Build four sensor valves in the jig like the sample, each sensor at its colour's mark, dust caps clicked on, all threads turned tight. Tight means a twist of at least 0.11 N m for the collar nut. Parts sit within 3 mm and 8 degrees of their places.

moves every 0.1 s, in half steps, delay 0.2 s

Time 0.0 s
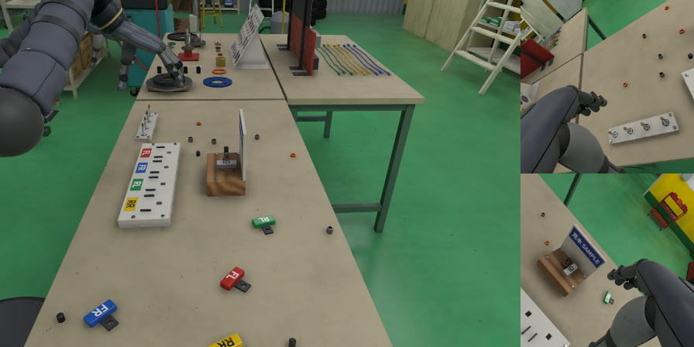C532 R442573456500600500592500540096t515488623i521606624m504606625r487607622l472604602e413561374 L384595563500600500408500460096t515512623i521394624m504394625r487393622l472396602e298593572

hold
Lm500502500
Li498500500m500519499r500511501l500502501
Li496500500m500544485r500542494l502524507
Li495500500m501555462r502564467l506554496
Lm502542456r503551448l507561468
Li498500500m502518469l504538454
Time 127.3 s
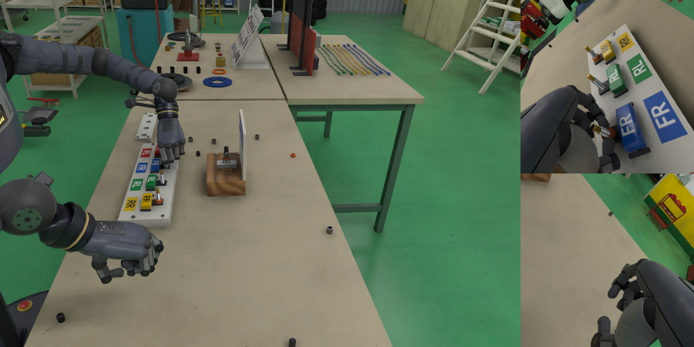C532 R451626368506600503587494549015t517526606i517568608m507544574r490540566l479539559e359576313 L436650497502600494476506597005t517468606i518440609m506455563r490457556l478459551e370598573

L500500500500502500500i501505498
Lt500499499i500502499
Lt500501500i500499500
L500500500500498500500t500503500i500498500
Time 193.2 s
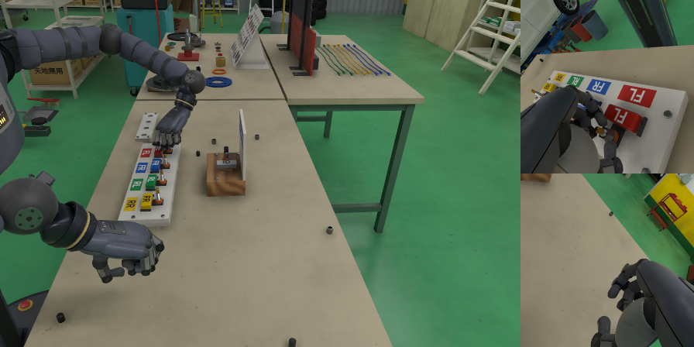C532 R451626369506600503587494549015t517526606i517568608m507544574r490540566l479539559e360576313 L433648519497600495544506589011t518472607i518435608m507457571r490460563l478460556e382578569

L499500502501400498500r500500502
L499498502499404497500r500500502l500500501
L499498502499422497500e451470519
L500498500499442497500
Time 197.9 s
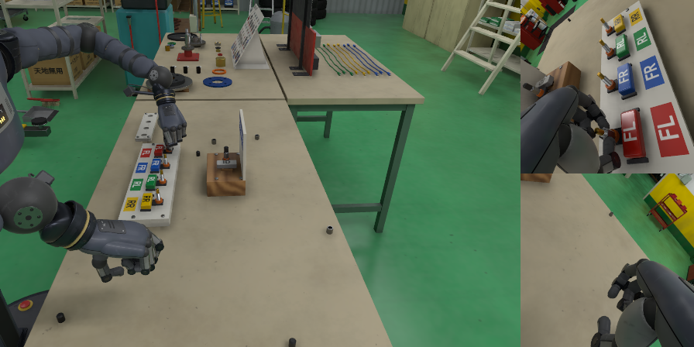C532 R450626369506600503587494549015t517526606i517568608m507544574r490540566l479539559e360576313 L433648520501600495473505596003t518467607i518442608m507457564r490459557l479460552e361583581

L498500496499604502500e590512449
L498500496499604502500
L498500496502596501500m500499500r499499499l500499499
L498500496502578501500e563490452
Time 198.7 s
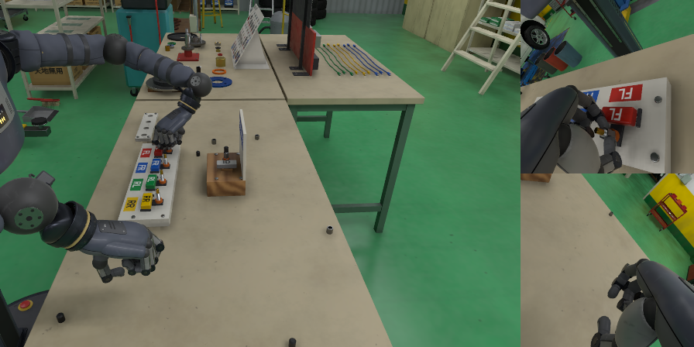C532 R451626369506600502587494549015t517526606i517568608m507544574r490540566l479539559e360576313 L433648519496600495577506563004t519467607i518442608m507455563r490458556l478458551e387585565

hold
hold
hold
L497498501
hold
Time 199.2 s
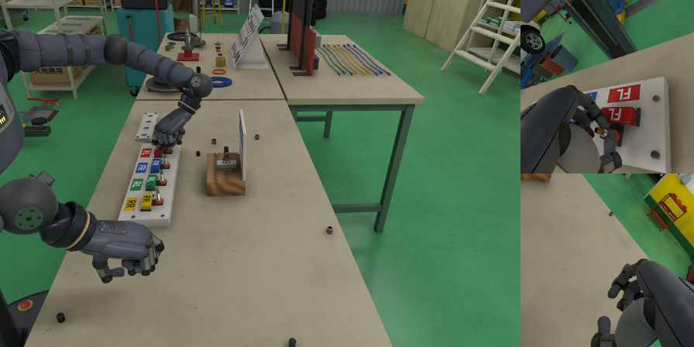C532 R451626369506600503587494549015t517526606i517568608m507544574r490540566l479539559e360576313 L433648519496600496578506562004t519467607i518442608m507455563r490458556l478458551e388585564

hold
Lt499492496i502508495r500499500
L497500501500492500500t500497498i501504498
L499500502500458500500t500501500i500499500r500501500e473496525
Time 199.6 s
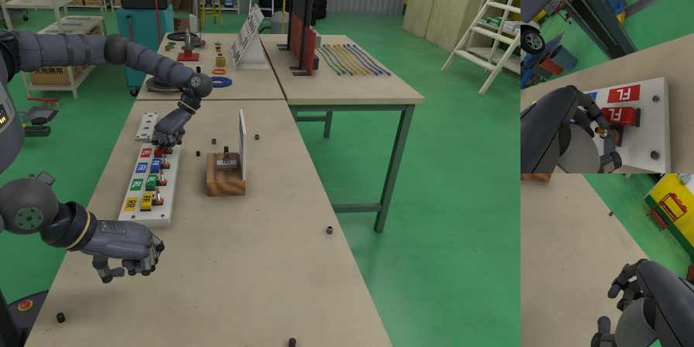C532 R451626369506600502587494549015t517526606i517568608m507544574r490540566l479539559e360576313 L433648519495600496578506562004t519467607i518442608m507455563r490458556l478458551e388585564

L499500502500422500500t500502500i499498500r500501500
L501498503500404500500t500504501i499497500
L501498503500400500500t500505500i499496500e416492557
L501498503498398499500t499505500i499494499m500501504r500501502l500501503
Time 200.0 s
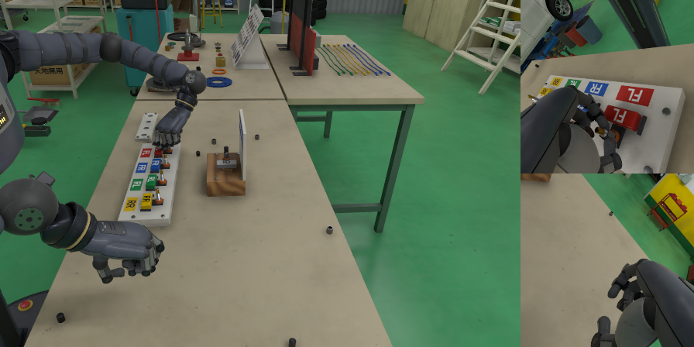C532 R451626369506600503587494549015t517526606i517568608m507544574r490540566l479539559e360576313 L432648519497600496550505587006t519469607i518440608m507455563r490458556l478458551e382584569

L502498501498398499500t499501499m500501506r500501506
L502498501498404499500m500500506l501502506
L501498503501410498500m499500506l501501503e439468526
L501498503499420497500m499501505r500500502l500500503
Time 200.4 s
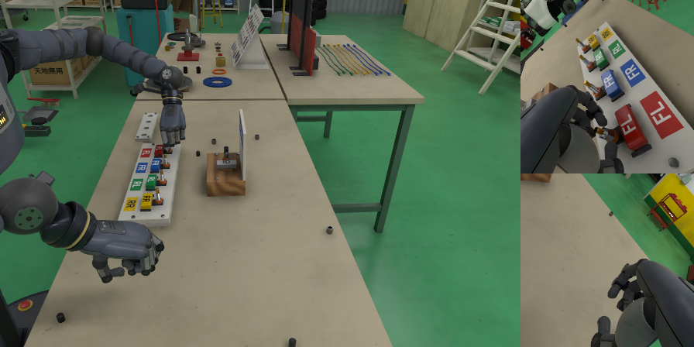C532 R451626369506600503587494549015t517526606i517568608m507544574r490540566l479539559e360576313 L433648519500600495479505598013t518473607i517434608m507456567r490459560l478459553e365583580

L500498500499434497500m500501504r500500502l500500502e469472512
L498500499498444499500m500500502r500500502
L498498499500446500500r500500502e488482504
L497500501500444500500m500500501r500500502l501500501
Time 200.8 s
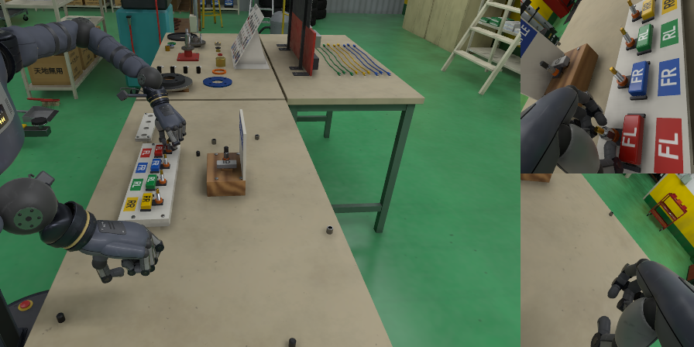C532 R451626369506600503587494549015t517526606i517568608m507544574r490540566l479539559e360576313 L433648520503600496431505573012t518472606i517434608m506457573r490459563l478460557e355577584

L500500500500442500500
L500500500500440500500
L499500502501430498500r500501501l500501501
L501500503501416498500e536526487
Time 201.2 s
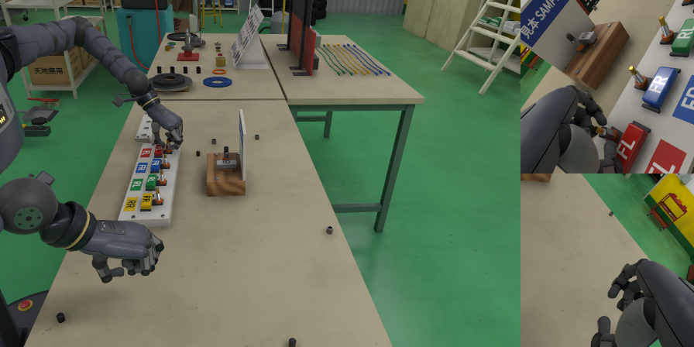C532 R451626369506600503587494549015t517526606i517568608m507544574r490540566l479539559e360576313 L432648520504600498408505539012t518472606i517434608m506457574r490459565l479460559e353577584

L502498501501406498500
L500498500501400498500
L498500499502398501500e595532452
L498502499502398501500
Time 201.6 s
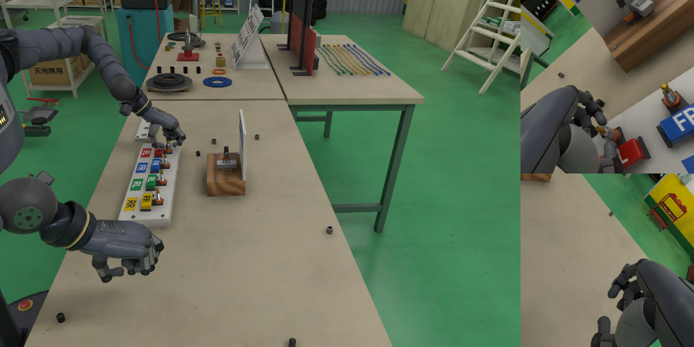C532 R451626369506600502587494549015t517526606i517568608m507544574r490540566l479539559e360576313 L432648521506600501403506478012t518472606i517434608m506457574r490460566l478461560e359583582

L498500499502418501500
L498500499502456501500
hold
hold
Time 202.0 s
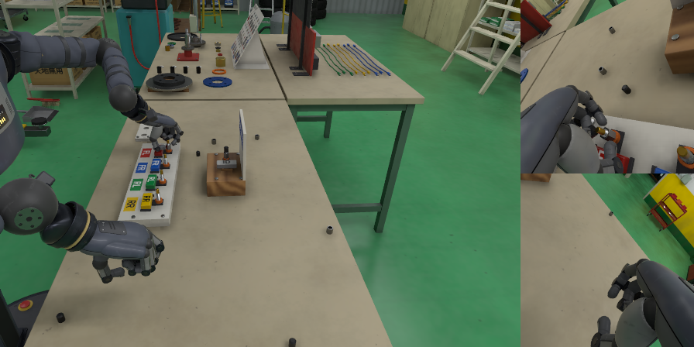C532 R451626369506600503587494549015t517526606i517568608m507544574r490540566l479539559e360576313 L432648520505600504435506424012t518472606i517434608m506457574r490460566l478461560e377590572

hold
hold
hold
L501500498
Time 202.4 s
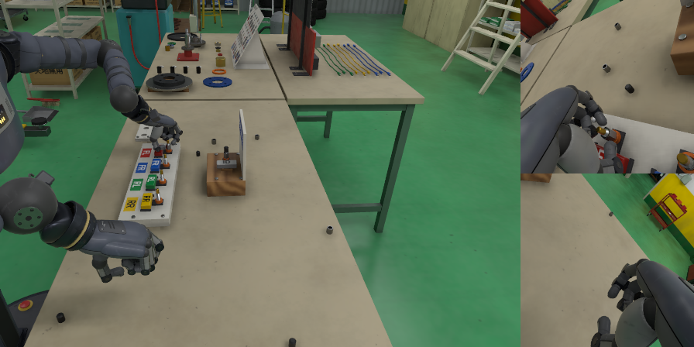C532 R451626369506600502587494549015t517526606i517568608m507544574r490540566l479539559e360576313 L432648521504600504437506423012t518472606i517434608m506457574r490460566l478461560e378591570

L503500499
hold
hold
hold
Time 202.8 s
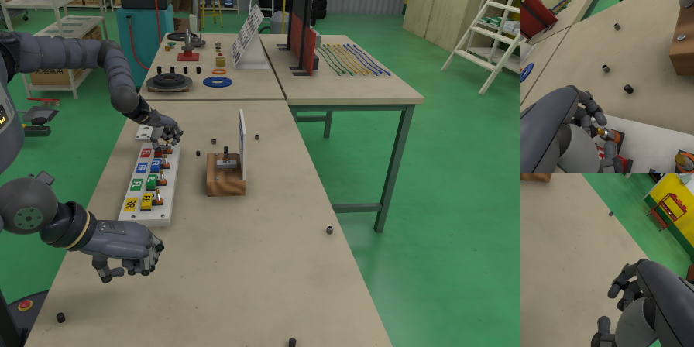C532 R451626369506600502587494549015t517526606i517568608m507544574r490540566l479539559e360576313 L432648520504600504437506423012t518472606i517434608m506457574r490460566l478461560e379591570

Lt500495500i501505500
hold
Li501505500
Li500505500
Lt500501500i500505500
